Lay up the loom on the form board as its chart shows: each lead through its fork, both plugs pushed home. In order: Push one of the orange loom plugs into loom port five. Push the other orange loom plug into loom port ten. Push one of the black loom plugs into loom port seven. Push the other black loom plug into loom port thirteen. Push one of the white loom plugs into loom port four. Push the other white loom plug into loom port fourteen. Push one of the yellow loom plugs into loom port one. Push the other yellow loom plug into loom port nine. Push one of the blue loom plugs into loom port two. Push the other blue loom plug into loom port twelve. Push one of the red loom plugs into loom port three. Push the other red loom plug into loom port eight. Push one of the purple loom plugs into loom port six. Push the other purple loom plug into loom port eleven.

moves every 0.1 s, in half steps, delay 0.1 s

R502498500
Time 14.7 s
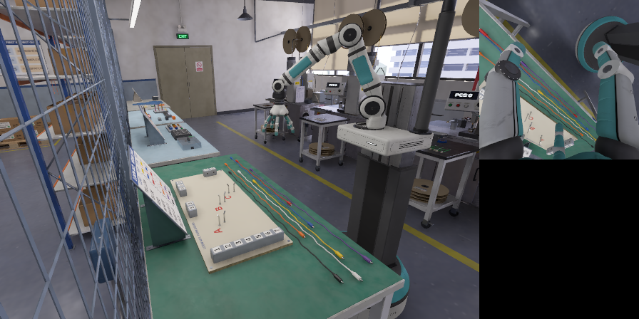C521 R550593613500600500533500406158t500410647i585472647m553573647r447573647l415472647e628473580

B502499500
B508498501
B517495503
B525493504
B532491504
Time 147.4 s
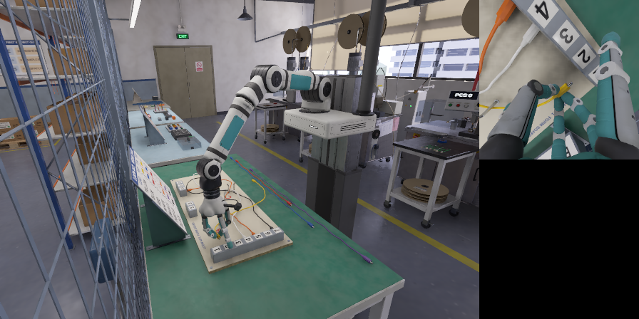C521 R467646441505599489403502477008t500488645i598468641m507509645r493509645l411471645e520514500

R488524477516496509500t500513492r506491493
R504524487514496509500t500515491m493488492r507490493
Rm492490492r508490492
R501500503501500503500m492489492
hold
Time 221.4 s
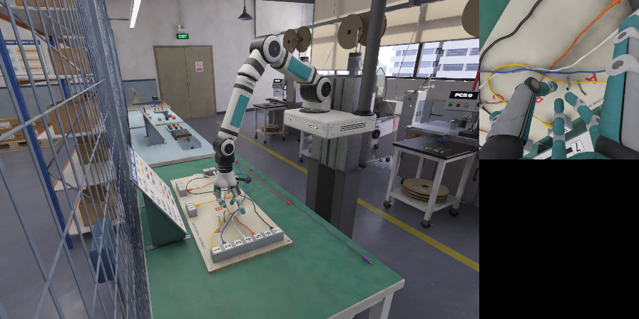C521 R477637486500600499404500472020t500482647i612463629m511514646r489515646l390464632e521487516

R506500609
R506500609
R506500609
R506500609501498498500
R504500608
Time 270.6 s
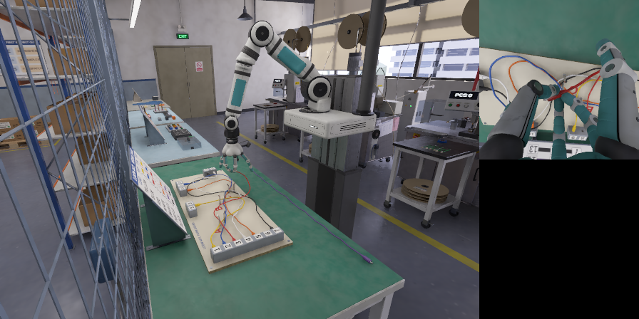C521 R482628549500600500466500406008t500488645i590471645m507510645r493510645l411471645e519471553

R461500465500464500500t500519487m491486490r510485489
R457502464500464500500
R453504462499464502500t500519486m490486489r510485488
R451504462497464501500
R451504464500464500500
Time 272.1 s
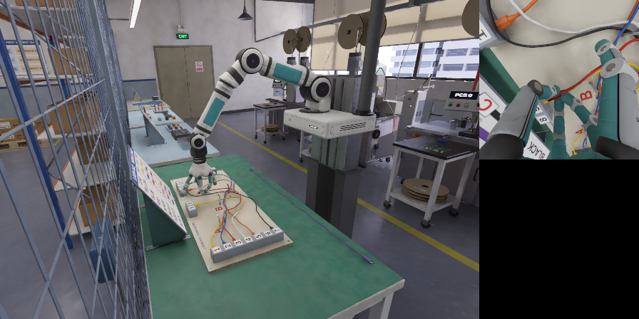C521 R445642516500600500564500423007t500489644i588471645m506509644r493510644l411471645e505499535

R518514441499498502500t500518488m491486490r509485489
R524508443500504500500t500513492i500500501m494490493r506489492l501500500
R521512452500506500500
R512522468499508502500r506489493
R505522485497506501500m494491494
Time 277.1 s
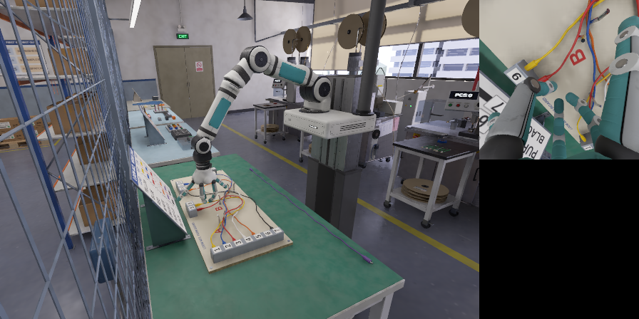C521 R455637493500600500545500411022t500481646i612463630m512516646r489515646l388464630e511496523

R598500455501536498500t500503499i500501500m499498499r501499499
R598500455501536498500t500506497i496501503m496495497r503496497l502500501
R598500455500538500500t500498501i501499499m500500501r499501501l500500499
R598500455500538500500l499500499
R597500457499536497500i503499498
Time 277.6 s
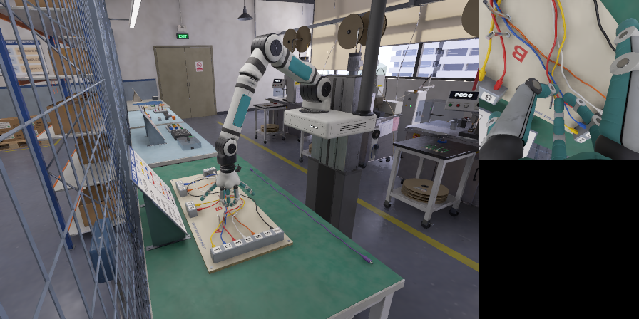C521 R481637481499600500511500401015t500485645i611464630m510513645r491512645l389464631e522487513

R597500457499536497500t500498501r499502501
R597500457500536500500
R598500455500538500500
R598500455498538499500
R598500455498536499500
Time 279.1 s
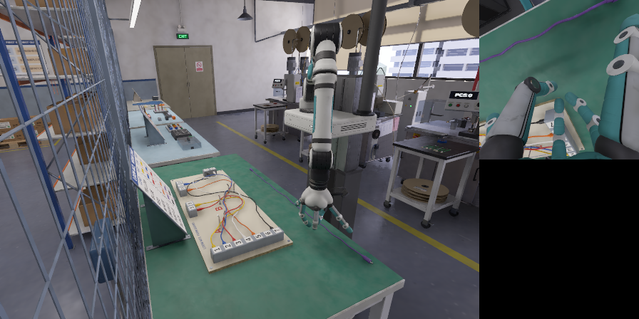C521 R561638442499600500419500441021t500481647i613463629m511515647r489515647l387463629e568483486

R597502457501536498500
R595504456499534497500
R590512459498530499500
R583518461498526499500
R568522471498518499500
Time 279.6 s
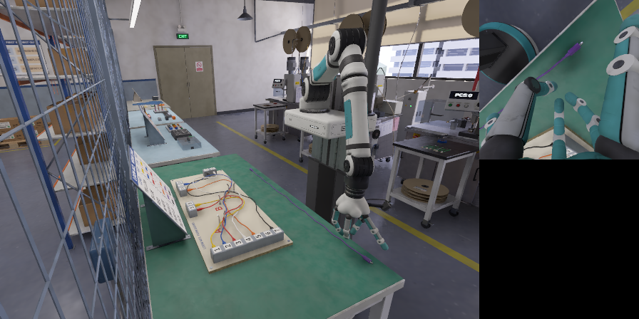C521 R587641430499600500405500469021t500481647i613463629m511515647r489515647l387463629e585488481

R548520479499512497500
R526510491
R507502498
R499498502500500500500
hold
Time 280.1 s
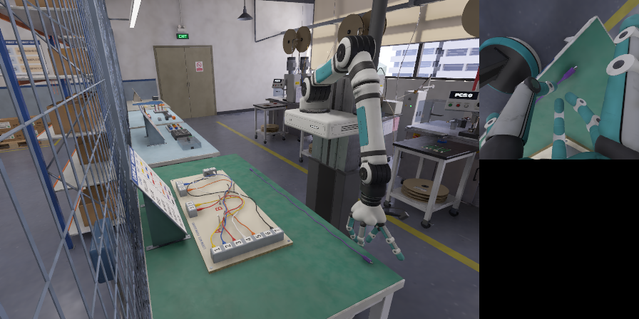C521 R596644426500600500403500477021t500481647i613463629m511515647r489515647l387463629e591494478

hold
hold
hold
R498498499
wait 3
R503516490
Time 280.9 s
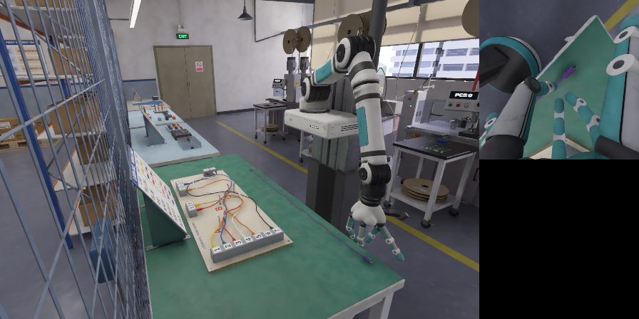C521 R595644425500600500403500477021t500481647i613463629m511515647r489515647l387463629e591494478

R506536481
R508548482500498500500
R507546485
R504538493
R500530500
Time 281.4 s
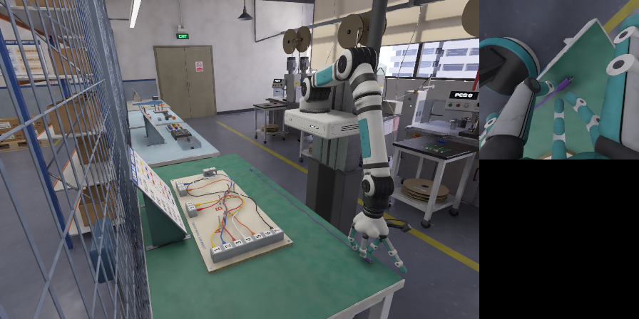C521 R597654421500600501403500476021t500481647i613463629m511515647r489515647l387463629e592504474

R499516502
hold
hold
Rt500503500m498498500r502498500
Rt500504500m497497500r503496500
Rt500504500
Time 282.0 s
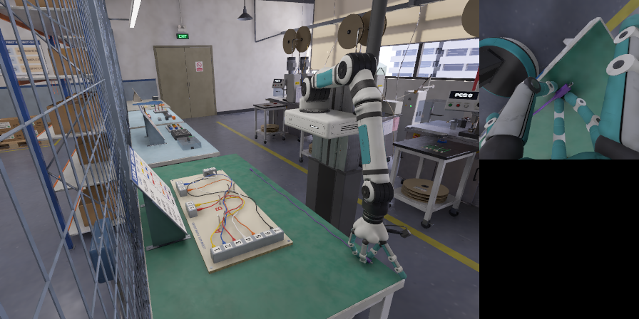C521 R597657421500600500403500476019t500482646i613463629m510514646r490514646l387463629e592507473

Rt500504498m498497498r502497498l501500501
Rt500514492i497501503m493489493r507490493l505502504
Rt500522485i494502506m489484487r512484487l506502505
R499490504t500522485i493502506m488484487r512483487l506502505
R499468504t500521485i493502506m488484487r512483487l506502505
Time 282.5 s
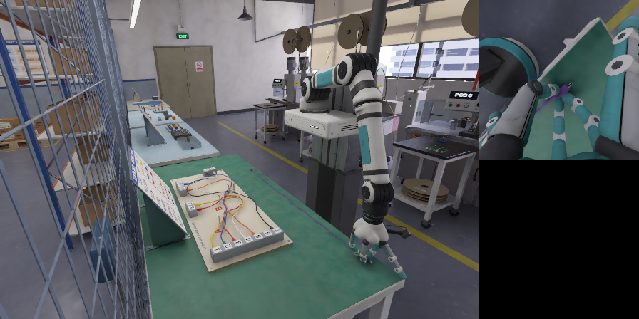C521 R597658421500600500403500476008t500488645i611464631m507510645r493510645l391465632e592508473

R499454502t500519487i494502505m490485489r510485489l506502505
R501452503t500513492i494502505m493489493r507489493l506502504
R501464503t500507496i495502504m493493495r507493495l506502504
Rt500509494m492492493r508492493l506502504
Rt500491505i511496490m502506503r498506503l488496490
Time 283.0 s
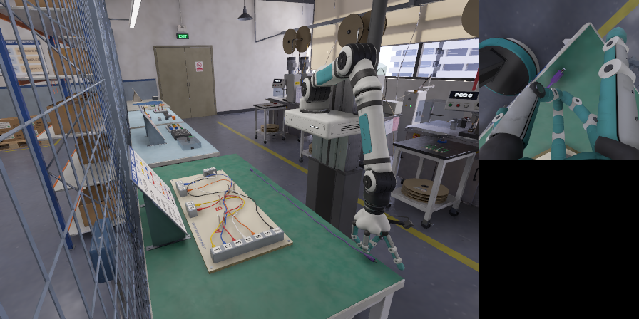C521 R597648421500600500403500476000t500495641i602467639m506506643r494505643l399467639e592499476

Rt500499501i510497491m498500500r503500499l489496492
Rt500492505i511496490m502505503r499505503l487496490
R498494508t500491503i509497492m504507502r496507502
R493486515t500490503m504507502r496508502
R492480520i504499496
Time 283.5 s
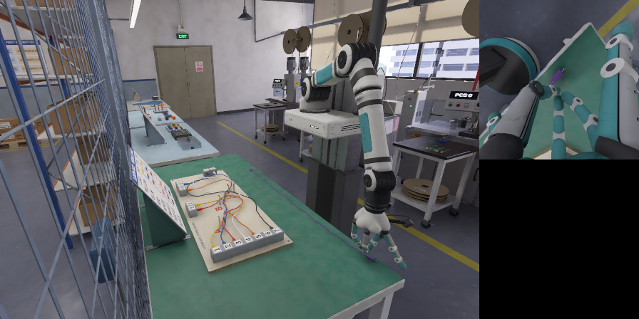C521 R597648421500600500403500476009t500488645i608465633m508510645r492509646l388464630e592499476

R492480520
R493486517
hold
hold
hold
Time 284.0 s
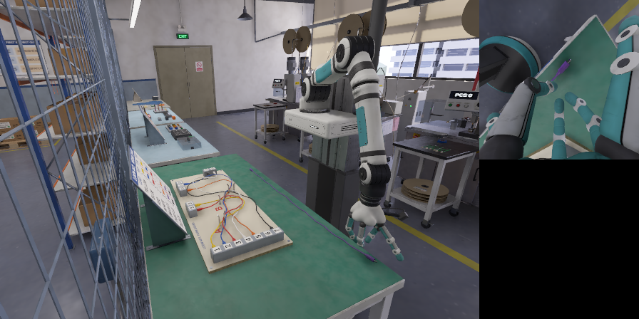C521 R595644425500600500403500476021t500482647i612464629m511515646r489515646l387464629e591494478

R512516495498494499500
R523536488497488501500
R524546489499488502500
R522546490500490500500
R512540495
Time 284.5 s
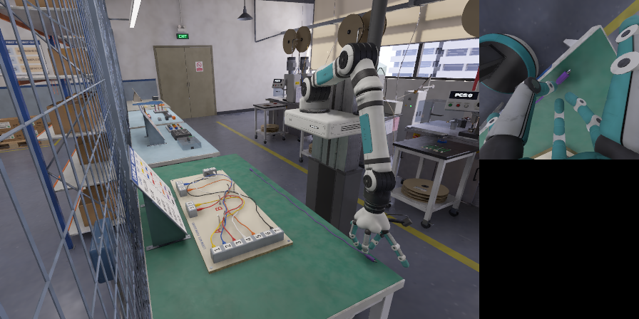C521 R599651423499600500405499470021t500482647i612464629m511515646r489515646l387464629e593501476

R503530499
R500516500498498499500
hold
R499504504500500500500
hold
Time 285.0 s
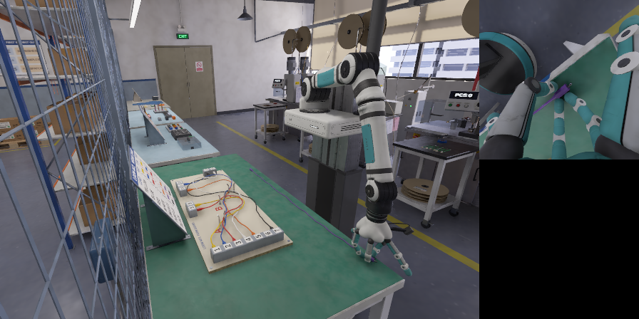C521 R600657421500600499406500467020t500483646i612464629m510514646r489515646l387464629e594507474

Rt500500501m500500501r500499501
Rt500504501m498497501r502497501
hold
Rt500501500m500499500r500499500
Rt500511494i498501502m493491495r507491495l501500501
Rt500513492i494502505m492489493r508489493l506502505
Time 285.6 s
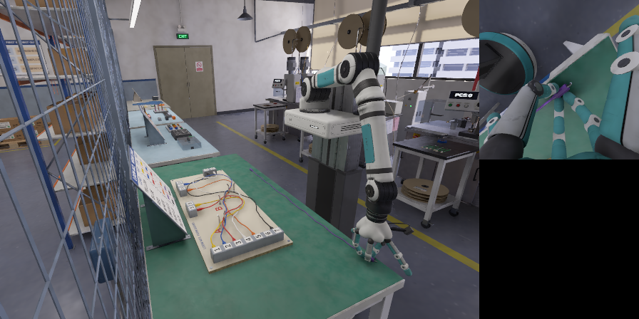C521 R600657421500600499406500467014t500486647i612464629m509512647r491512647l387464629e594507474

R501500504t500515491m491488492r509488492l507502506
R501482504t500516490i494502505m492488492r509488492l507502506
R501460504t500515491i494502505m492489492r508489492l506502505
R499450502t500510494i494502505m495493495r505493495l506502505
R499456504t500509495i494502504m495493496r505493496l506502505
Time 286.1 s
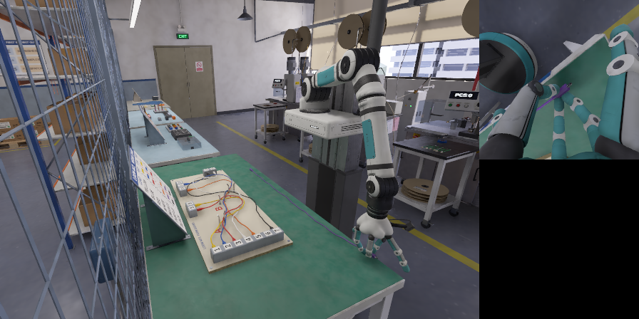C521 R600652422500600499406500467009t500488645i604466636m507510646r493510646l396466637e594503475

R499474502i494502504
Ri493502504
Rt500509495i493502504r504493495
Rt500508496i493502504m496494496r504494496
R499494502t500507496i493502504m497495496r503495496
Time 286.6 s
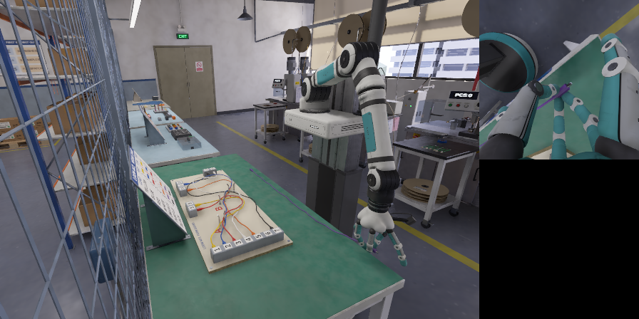C521 R600648422500600500406500467009t500488646i595469642m507510646r492510646l401468640e594499476

R498470506m497495497r503495497
R493442508t500507496
R484420516
R475410526m496494496r504494496
R468406534t500508496
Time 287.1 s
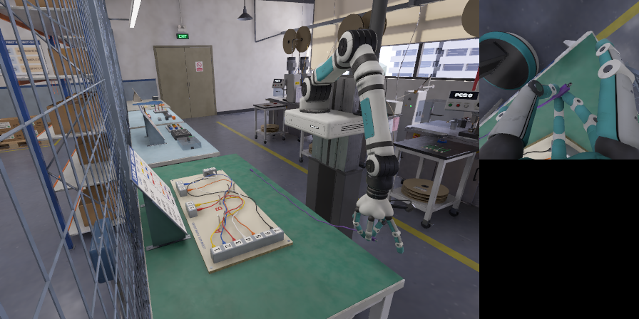C521 R599637423500600499406500467010t500488646i589471645m508511646r492511646l401468640e593489480

R463410539t500509495m495493495r505493495
R455416545t500510494m495492495r505492495
R447424550502502501500t500511494
R438436556
R431448560502502501500m495491495r506491495
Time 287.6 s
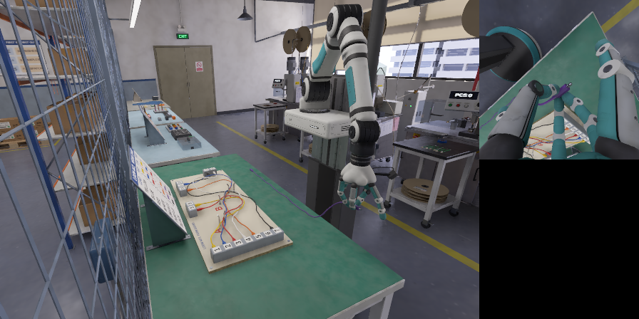C521 R586612436500600499405500467009t500488646i589471645m507510646r492510646l401468640e586469495

R427460565502504501500
R425470567
R422478568500504500500t500510494m495493495r504492495
R420482567500504500500t500508495m496494496r503493496
R420486569502504501500t500506497m497496497r502495497
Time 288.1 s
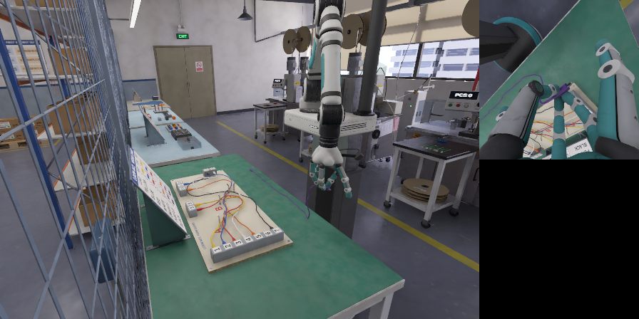C521 R565603453501600499404500471009t500488646i589471645m508510646r492510646l401468640e576457509

R420488569501504503500m497495497
R418492567501504503500t500507496
R417496564501504503500
R414508555502504501500
R412522542500504500500
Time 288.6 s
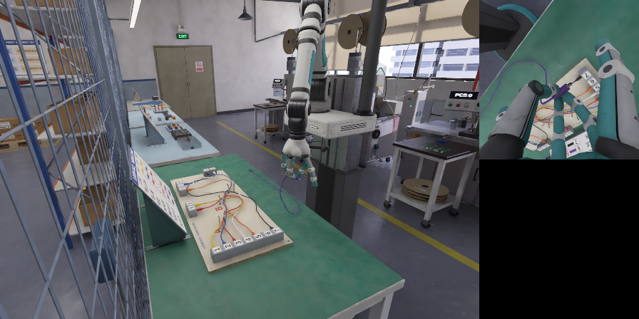C521 R542602471500600500403500474010t500487646i589471645m507510646r492510646l401468640e567453520

R413544517499504502500r503494496
R421560496t500508496
R436572476
R447578462t500509495m497494496r504494496
R453582456
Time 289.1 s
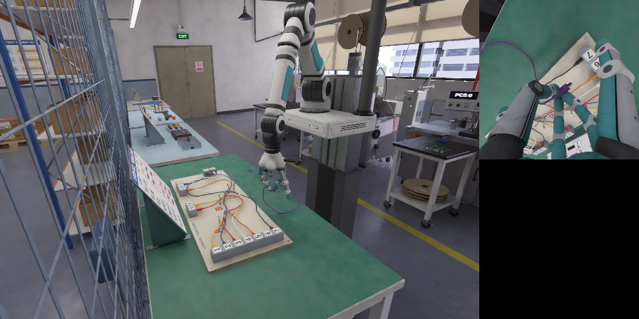C521 R522617471500600500403500476009t500487646i589471645m507510646r492510646l401468640e551463512

R458580453
R464580455
R468578461
R479572473t500510495m496493496r504492496
R489562482499498502500t500510494r504492495
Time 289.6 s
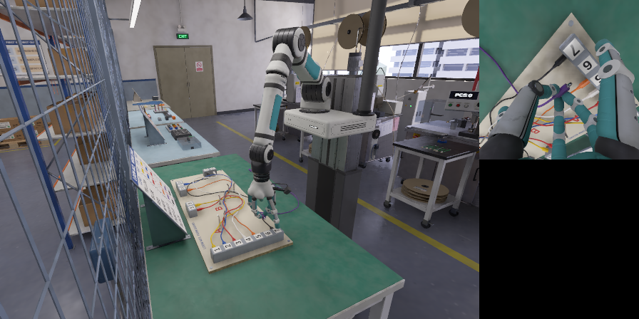C521 R511639459500600500403500476009t500488646i589471645m508510646r492510646l401468640e540484498

R497552489499496502500
R502542494t500509495
R503524499498498499500t500507496m497494497r503494497
Rt500505497m498495498r502495498
hold
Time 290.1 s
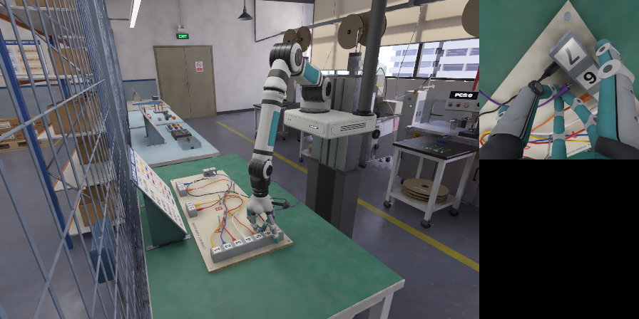C521 R510651456500600500403500474010t500488646i589471645m508510646r492511646l401468640e536496493

Rr502495497
Rm498496498
Rm499496498r501496498
R501498498t500510494i504499498m496493495r504493495l499500499
R503498490500498500500t500517489m492488491r508488491l498499499
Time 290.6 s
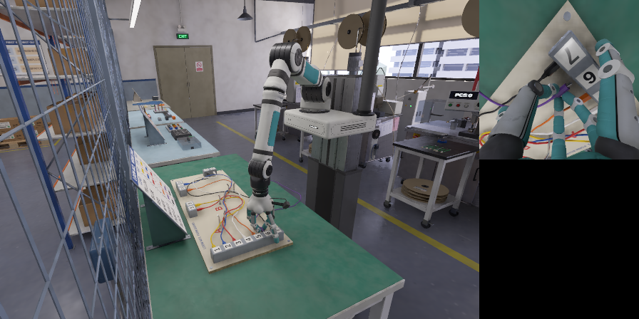C521 R510650456500600500403500474010t500487646i589471645m508510646r492510646l401468640e536496493

R505498485500496500500t500519487i502499499m491486489r509486489l500500499
R505498485i499500500m491486490r509486490l502501501
R507498483m492487491l504501502
R508496473t500521486i498501501m491485489r510484488l506502503
R507496471t500523484m491483488r513482486l506502503
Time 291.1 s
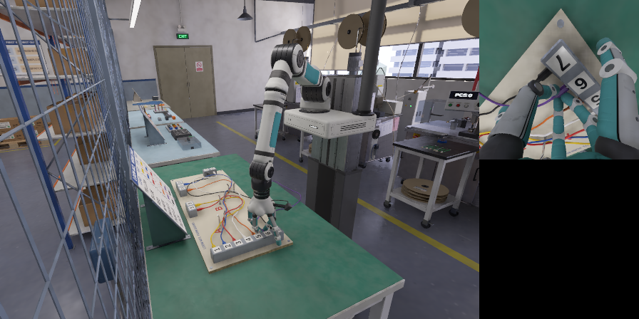C521 R511651453500600501404501472008t500488645i590470644m505509645r491509646l403468641e538497491

R505496478t500526481m488481484r516481483l506502503
R501496490i499500500m491482486l505502503
R498498499
R497498503t500525481
R499498502
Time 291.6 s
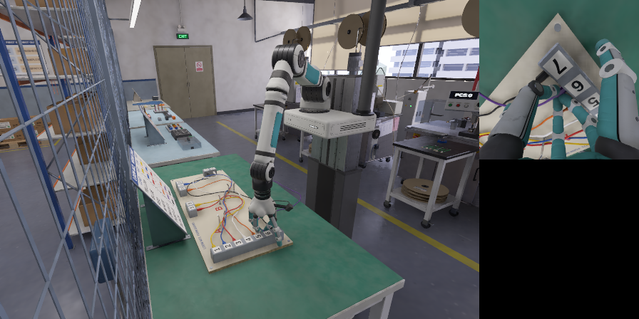C521 R512650452501600500404501472006t500489645i589471645m503509644r491509646l410471645e538498491

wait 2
Rt500513492m495491494r508490493
R500498500t500500501m499500500r499500500
Rt500499500m500501500
Rr500501499
Rt500500498m501501499r500501499
Rt500500499
Rt500499499m502502500r499502500
Rm503503500
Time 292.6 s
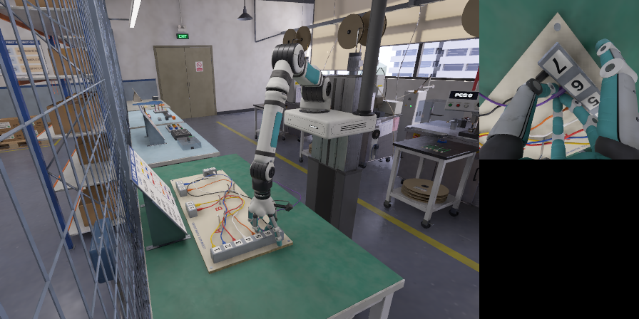C521 R511650452500600500404500472011t500485646i589471645m503510643r489511646l411471645e538497491

Rm503503501
hold
Rm504502502
Rm504502502
hold
R499484502m504502502
R501456503m505502503
R501438517500498500500i502500499l498499499
R501436544500496500500t500499501i511496494m502501501r501501500l488496493
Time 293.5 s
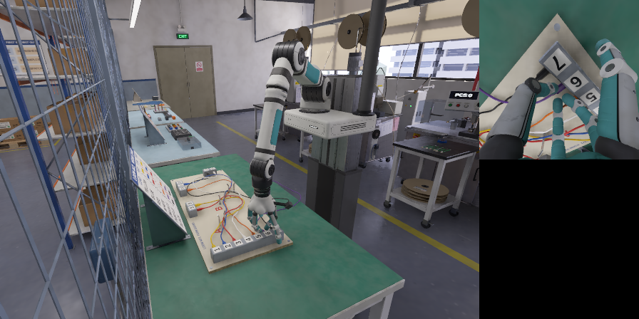C521 R511646451500600500404500473015t500485645i589471645m507513645r488512646l411471645e539494492

R498452573500494500500t500498501i516495491r501502500l484494490
R498476594500494500500m502501501r501502501l483494489
R499494604502492501500t500498501i512496491r500502501l488496491
R498500606502492501500i509497492m502501501l491497493
R498502606500492500500i507498494
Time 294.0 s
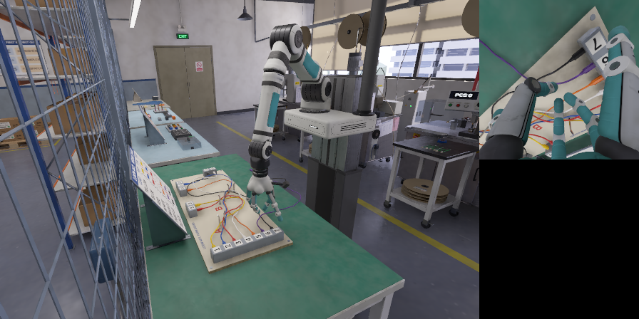C521 R511637471500600500406500467019t500483646i605466636m510514646r489514646l393465634e537480503

R498500608500492500500i505499496
R500500609502492501500l498500498
R498500606502492501500
R498500606500492500500l497499497
R498500606500492500500
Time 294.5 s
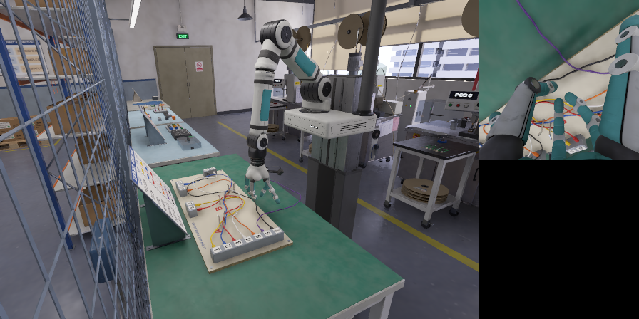C521 R510637500500600500408499460020t500482647i613464629m511515647r489514647l389464631e530476516

R498500606500492500500
R498500606502492501500
R498502608502492501500
R498502606500492500500
R498500606500492500500
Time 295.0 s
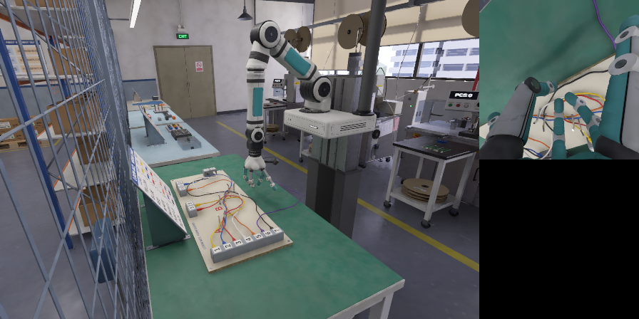C521 R509638529499600500412499453020t500482647i613464629m511515647r489515647l388464630e521474534

R496498606500492500500
R494498607500492500500
R494498607501492498500
R494498605503492499500
R493496605502492501500
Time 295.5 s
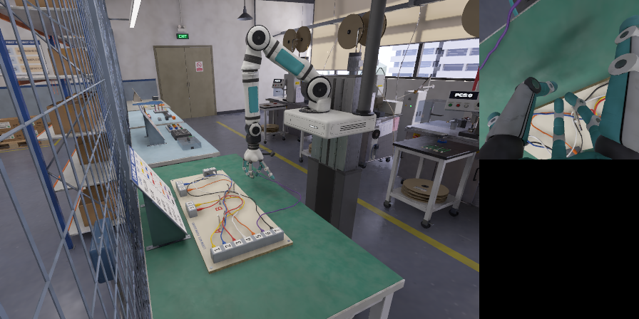C521 R509639558500600499416499446020t500482647i613464629m511515647r489515647l388464630e516474558

R492496606502492501500
R491496608502492501500
R490496606502492501500
R491494604500492500500
R491496604498492499500
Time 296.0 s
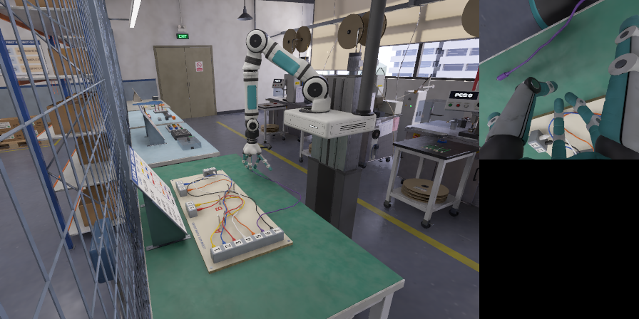C521 R509639586499600500420500440020t500482647i613464629m511515647r489515647l388464630e519475582

R490498606498492499500
R491506610498492499500
R498516602500494500500
R500522582502494501500
R501522563
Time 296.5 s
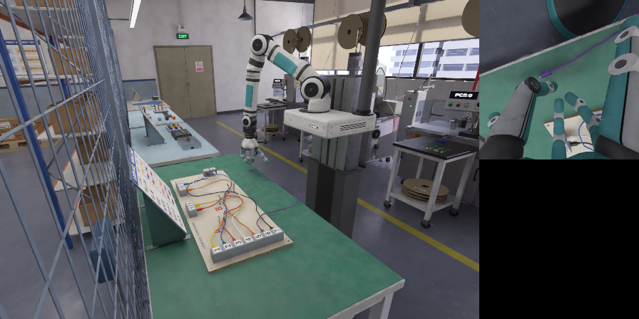C521 R507641614500600499424499435020t500482647i613464629m511515647r489515647l388464630e526479601

R500516542
R500506519
hold
hold
R501498496500498500500
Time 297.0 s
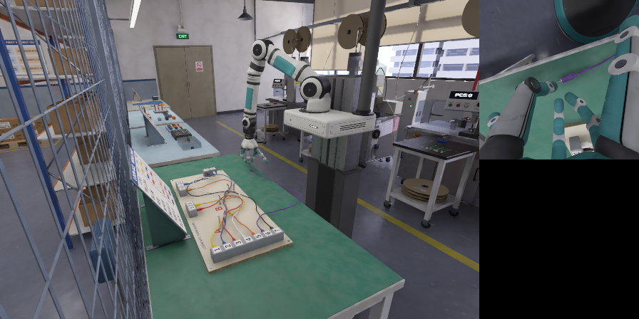C521 R507645624500600500425500434020t500482647i613464629m511515647r489515647l388464630e527484607

hold
R504506493500502500500
R510520482500504500500
R515534473500504500500
R515540471500504500500
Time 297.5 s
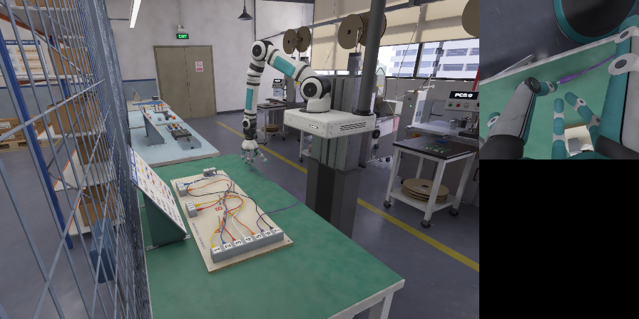C521 R507647622500600500425500434020t500482647i613464629m511515647r489515647l388464630e526485607

R512538476500504500500
R506532487
R504524495
R503518499
R501512498
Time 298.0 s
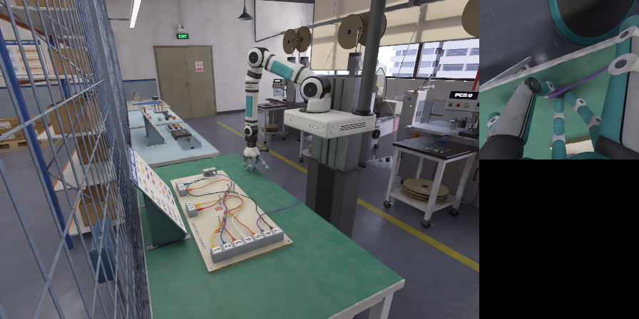C521 R510656617500600500423500436020t500482647i613464629m511515647r489515647l388464630e521493608

R501506498
hold
hold
Rt500502500m498498500r502498500l499500499
Rt500504500m497497500r503497500
hold
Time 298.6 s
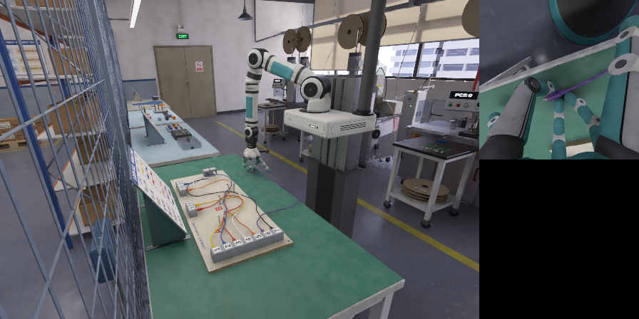C521 R510657617500600500423500436019t500482646i613464629m510514646r490514646l388464630e521494608

Rt500503499m498498499r502498499
Rt500513492i496501503m493490493r507490493l501500501
Rt500521485i494502505m488484487r512484487l504501503
R503494497t500522485i494502505m489484487r512483487l507502505
R508472488t500522484i494502505m488483487r512482486l507502506
